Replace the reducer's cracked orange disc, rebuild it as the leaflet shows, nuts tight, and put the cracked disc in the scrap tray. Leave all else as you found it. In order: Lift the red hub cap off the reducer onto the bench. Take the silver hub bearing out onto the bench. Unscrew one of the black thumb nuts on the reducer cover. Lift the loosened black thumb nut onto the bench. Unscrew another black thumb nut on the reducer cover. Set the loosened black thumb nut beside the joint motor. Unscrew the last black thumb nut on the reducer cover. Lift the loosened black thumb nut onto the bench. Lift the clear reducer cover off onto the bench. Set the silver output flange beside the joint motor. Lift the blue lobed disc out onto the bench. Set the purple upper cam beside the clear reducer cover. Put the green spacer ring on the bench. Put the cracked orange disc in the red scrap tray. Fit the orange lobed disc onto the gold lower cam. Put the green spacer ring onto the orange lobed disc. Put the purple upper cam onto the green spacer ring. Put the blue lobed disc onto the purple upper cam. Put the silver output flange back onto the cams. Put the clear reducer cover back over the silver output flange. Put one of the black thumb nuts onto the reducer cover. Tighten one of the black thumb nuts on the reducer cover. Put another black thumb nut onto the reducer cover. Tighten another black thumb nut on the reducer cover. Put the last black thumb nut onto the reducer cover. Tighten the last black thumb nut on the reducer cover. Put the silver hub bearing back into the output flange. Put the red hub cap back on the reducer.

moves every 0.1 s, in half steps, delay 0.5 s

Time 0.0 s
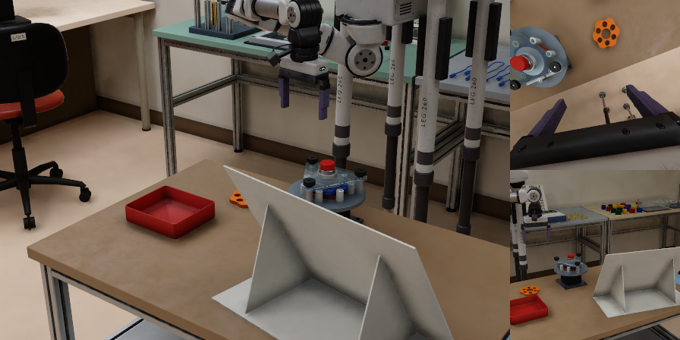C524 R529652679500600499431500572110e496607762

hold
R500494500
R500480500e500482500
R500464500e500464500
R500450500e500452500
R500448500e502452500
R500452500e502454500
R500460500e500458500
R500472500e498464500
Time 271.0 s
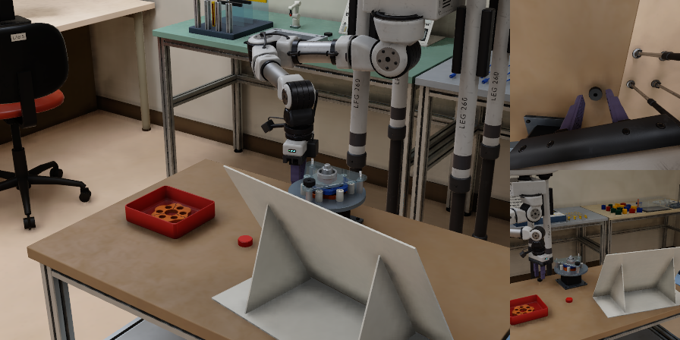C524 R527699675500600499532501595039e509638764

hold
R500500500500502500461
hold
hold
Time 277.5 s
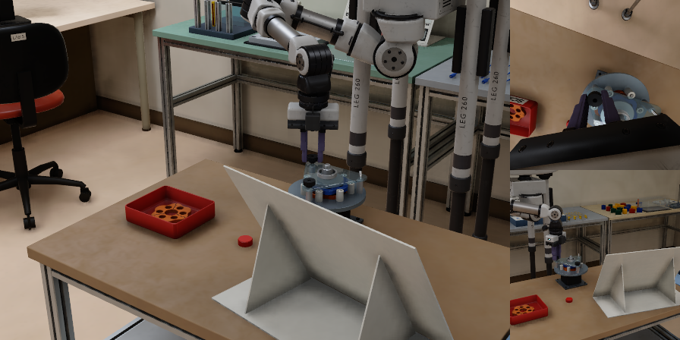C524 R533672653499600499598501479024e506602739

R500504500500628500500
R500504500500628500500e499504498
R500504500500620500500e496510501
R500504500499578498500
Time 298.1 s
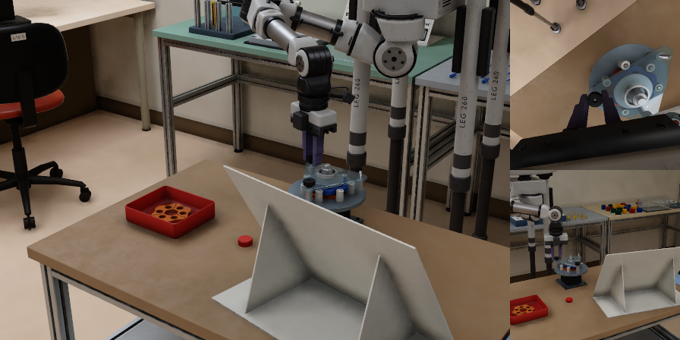C524 R533673653500600500544500410024e506603739

R497500499500532500500
hold
hold
R500500500500498500510
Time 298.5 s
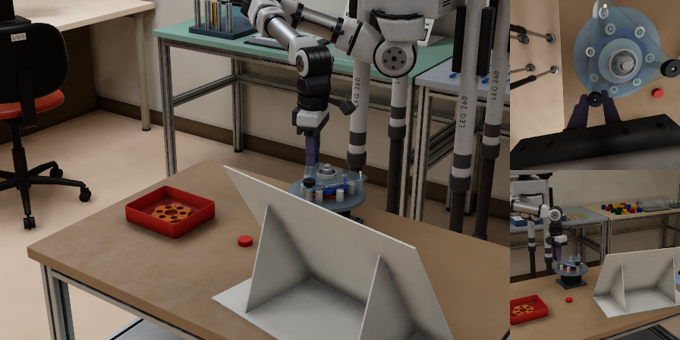C524 R533673653500600499458499409024e507600738

R500500500500498500508
hold
hold
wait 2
R500500500500492500500
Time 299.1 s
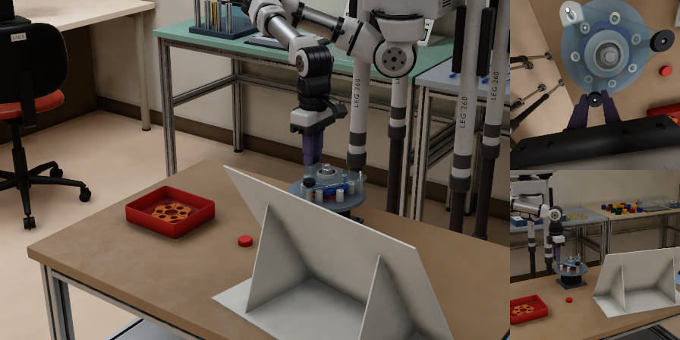C524 R533673653500600499437499422024e507599738

R500500500500450500500
R500500500500404500500e487536502
R500500500500378500500
R500500500500374500500
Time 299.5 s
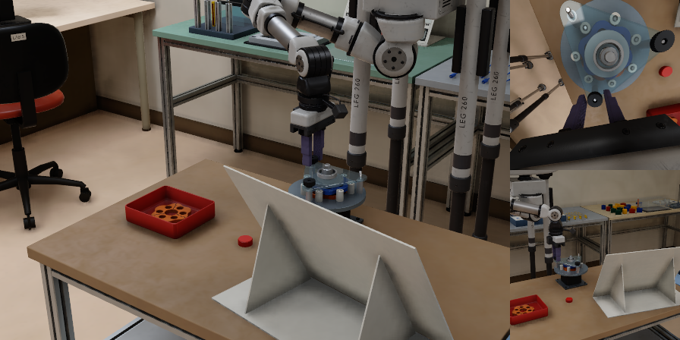C524 R533673653500600499438499422032e507599738

R500502500500372500500
R500500500500372500500
R499500498498372501500
R500500500498372501500
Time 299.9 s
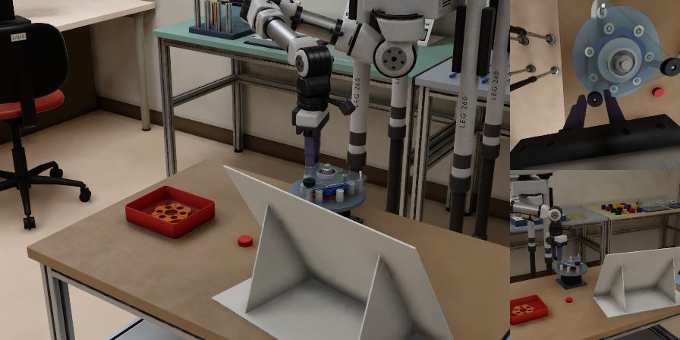C524 R533673653500600499477499403032e506603739

R500500500500372500500
R500500500500374500500e495532496
R500500500500374500500
R500502500500372500500
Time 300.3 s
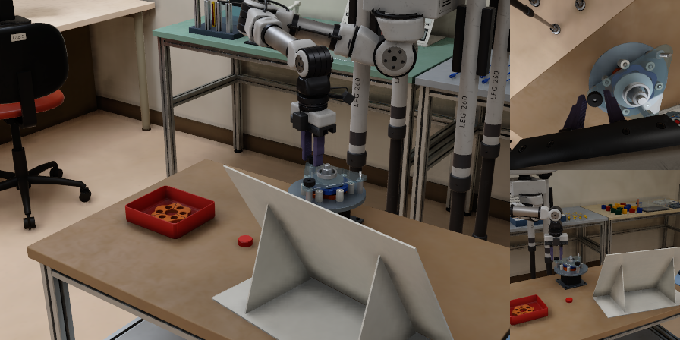C524 R533673653500600500562500421032e504610738

R500500500500372500500
R500500500500372500500
R502500499500372500500
R502500499500372500500
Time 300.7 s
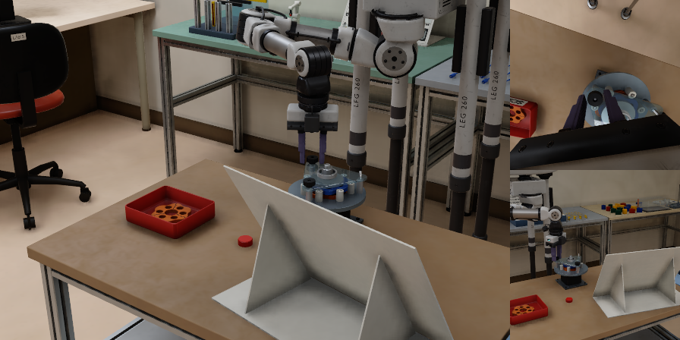C524 R533673653500600499600500499032e503616738

R500500500500372500500
R498500501500372500500
R500500500500374500500
R500500500500374500500
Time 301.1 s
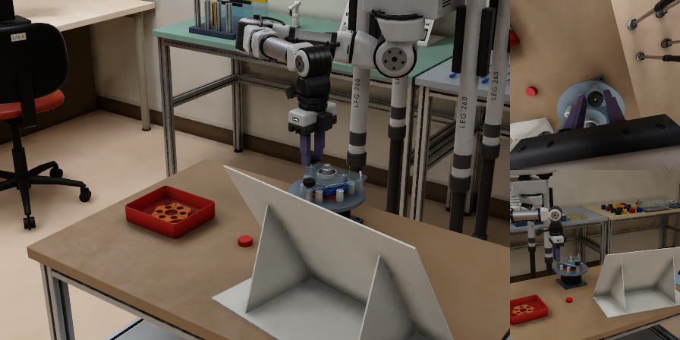C524 R533673653500600499563501578032e502621738

R500500500500372500500e498508501
R500500500500372500500e501484504
R500500500500372500500
R500500500500380500468
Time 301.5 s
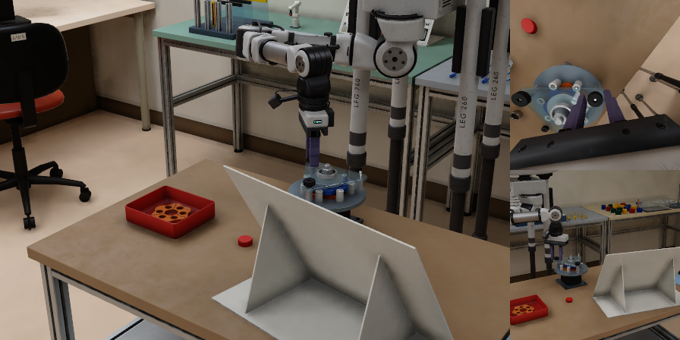C524 R533673653500600500479500598032e502625737

R499498498500422500500
R500502500500468500500
hold
hold
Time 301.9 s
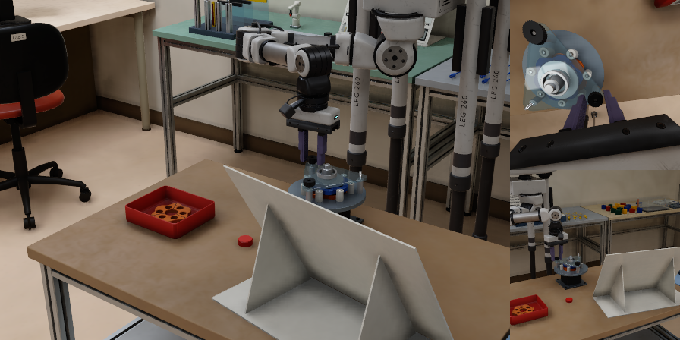C524 R533673653500600500410500544032e502626737

hold
hold
hold
R500500500500546500500
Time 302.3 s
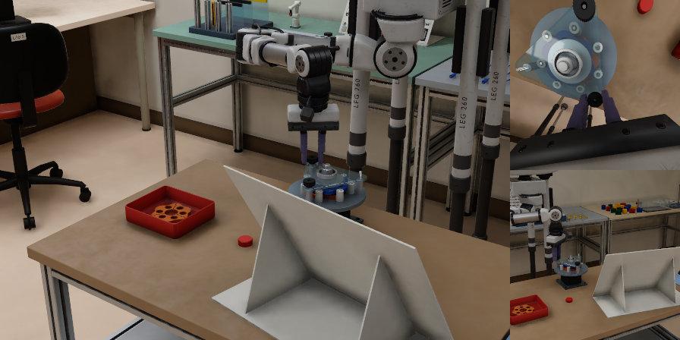C524 R533673653500600499400500500025e501627737

R500500500500590500500
R500500500500612500500
R500500500500612500500
R501500502500614500500
R501502502500614500500
R502502499500614500500
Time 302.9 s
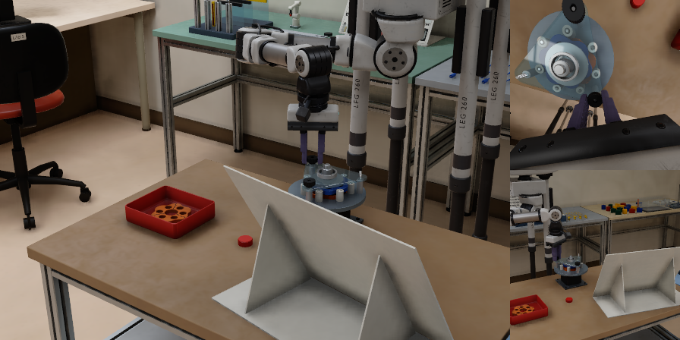C524 R533673653500600499402500520024e502626737

R502502499500614500500e501484502
R502502499500614500500
R502502499500614500500
R502502499500614500500
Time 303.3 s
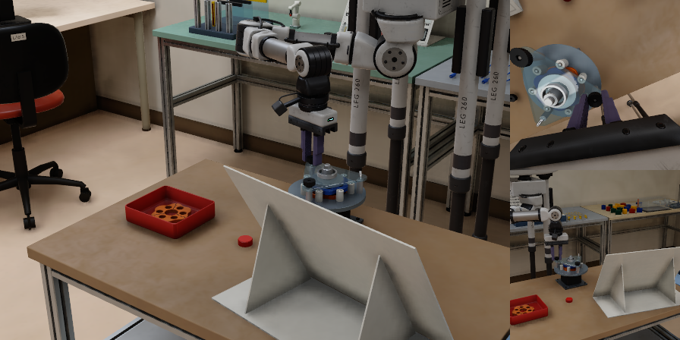C524 R533673653500600499446500584024e502622738

R502502499500614500500
R502502499499612498500
R501502497499612498500
R501502497500614500500
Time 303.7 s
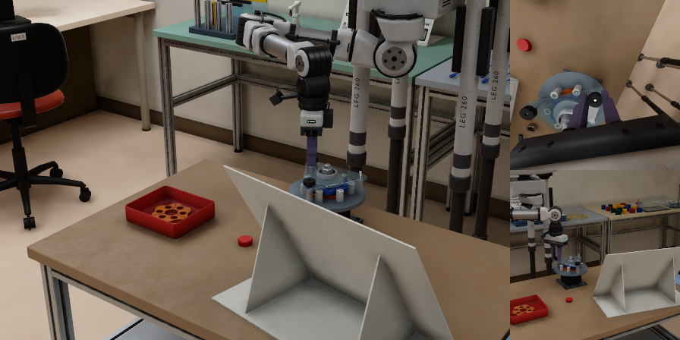C524 R533673654499600499522501597024e502618738

R501502497502616499500
R501502497499614498500e506478498
R501502497500608500500
R499502496500586500500
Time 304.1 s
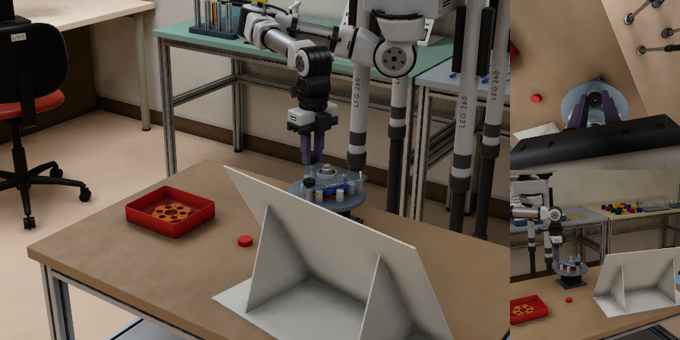C524 R533673654499600499585501552024e503613739

R499502496500562500500
R499502496499546498500
R498502497499542498500
R498502497500542500500
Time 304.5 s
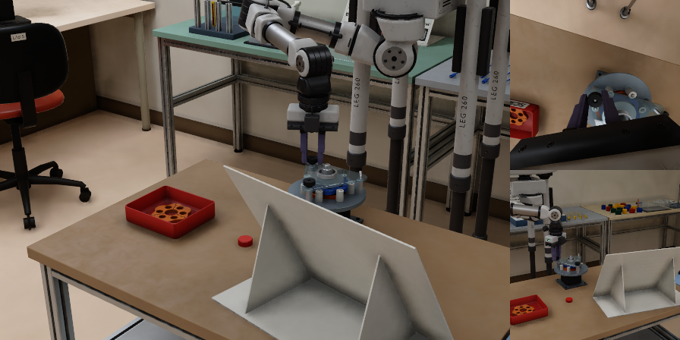C524 R533673654499600500597501475024e505607739

R498502497500542500500
R498502497498532501500
R499502498498522501500
R499502498500516500500
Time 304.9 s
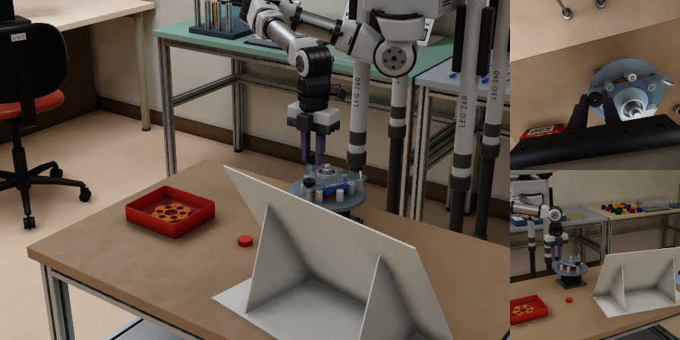C524 R533673654500600500578500437024e506603738

R500502500500516500500
R500502500500516500500
R500502500500516500500
R500502500499516498500
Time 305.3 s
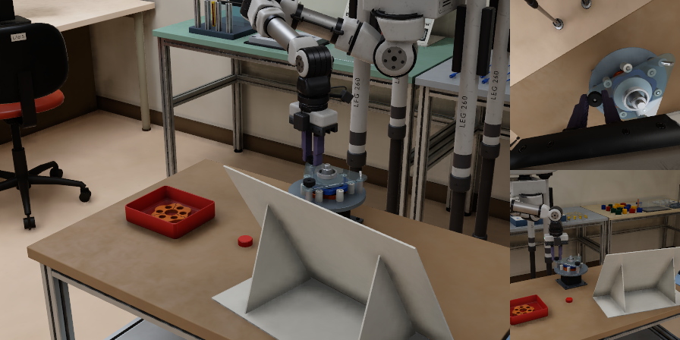C524 R533673653499600500560500420024e507601738

R500502500499516498500e500506500
R500502500500516500500e496514501
R500502500500516500500e494520499
R502502499500516500500e493520500
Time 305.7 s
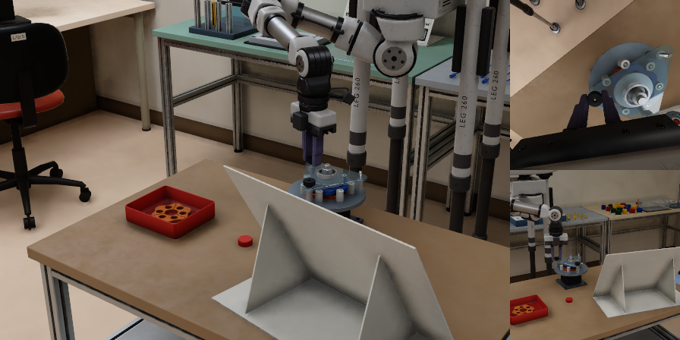C524 R533673653499600499552500415024e507600738

R502502499500516500500e493520500
R500500500500498500500e500500500
Re504488502
hold
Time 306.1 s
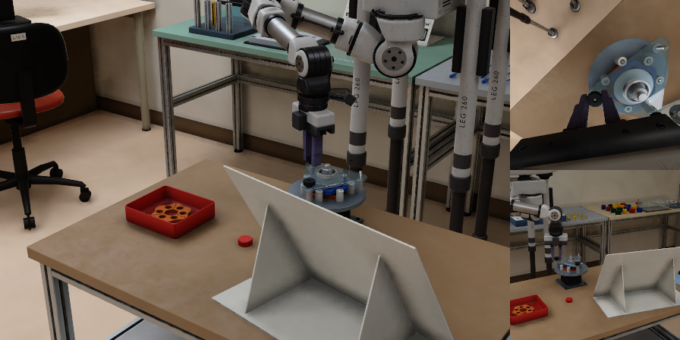C524 R533673653499600499543500410024e507600739

hold
hold
R500500500500498500512
hold
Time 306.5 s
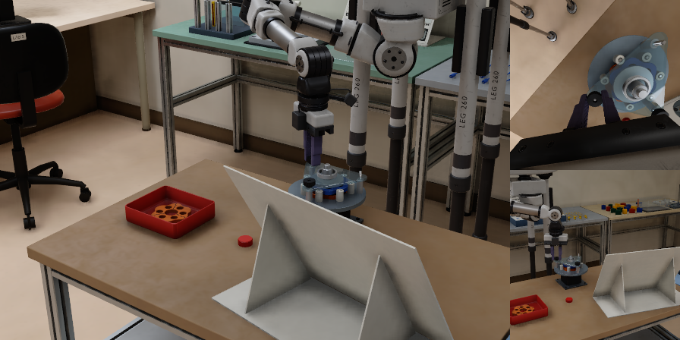C524 R533673653499600499539500408024e506603739

hold
hold
hold
hold
R500476500
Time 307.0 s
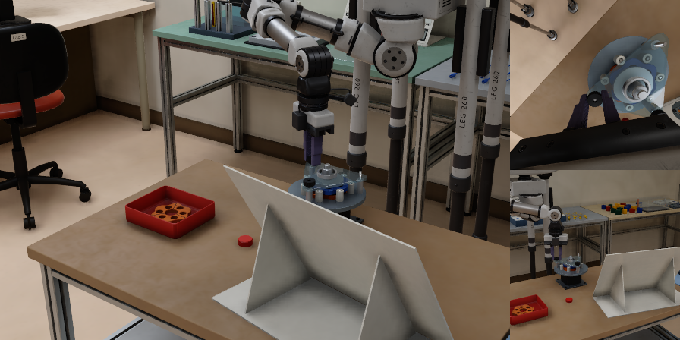C524 R533673653499600499540499408024e506602739

R503456498500498500500
R513452487500484500503
R525468469500468500500
R542484445500444500500
R560494428500426500500
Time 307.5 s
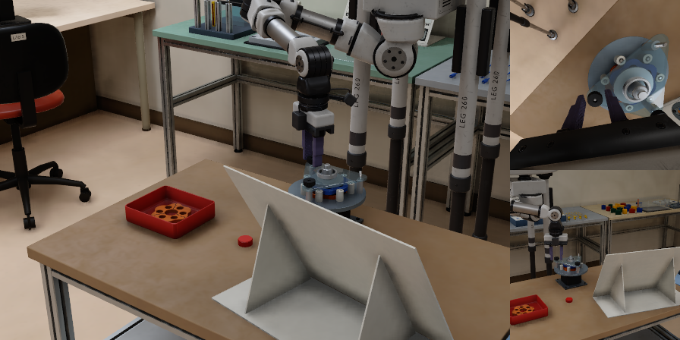C524 R533673653500600499541500409036e506602739

R570500418500414500500
R570502415500410500500
R569510414500406500500
R569522416500404500500
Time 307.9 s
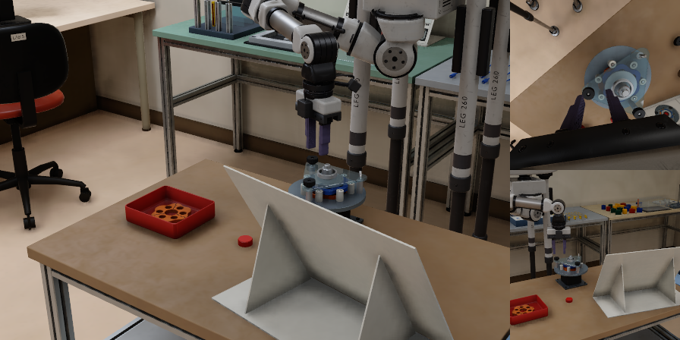C524 R537664649499600499554500416039e507599736

R565540421500404500500
R561558427497404499500
R556570433497406499500
R554576437497408499500
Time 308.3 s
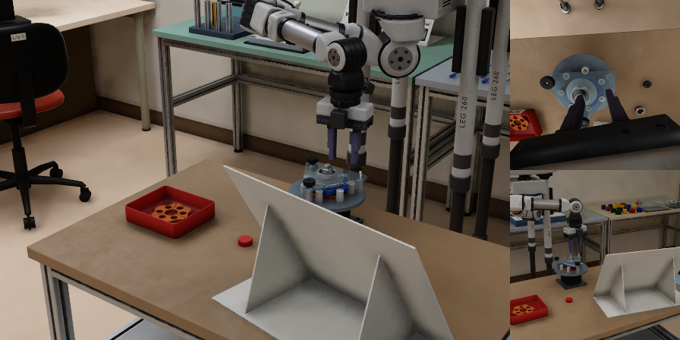C524 R550664632500600500592500462039e506602714

R552578438498408501500
R550578439498410501500
R546572444500418500500
R539564451500428500500
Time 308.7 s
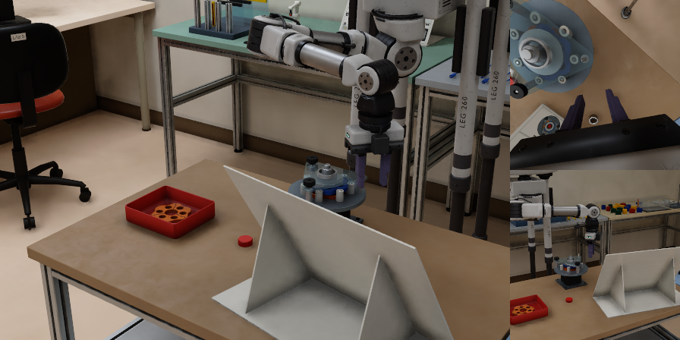C524 R563673617500600500596500529039e511610692

R525548466497452499500
R512536482497474499500
R504520495499490498500
hold
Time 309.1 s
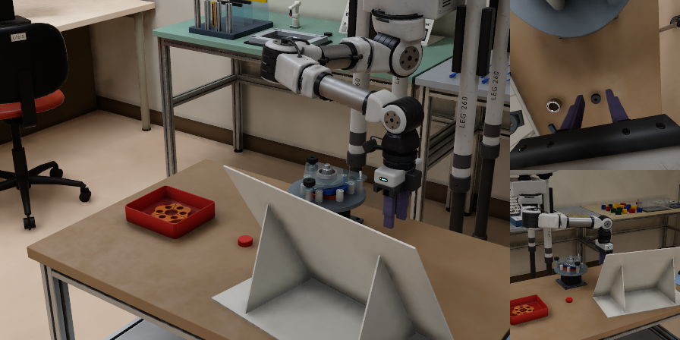C524 R574689604499600500560501580039e518620676

hold
hold
R499510498
R499522498
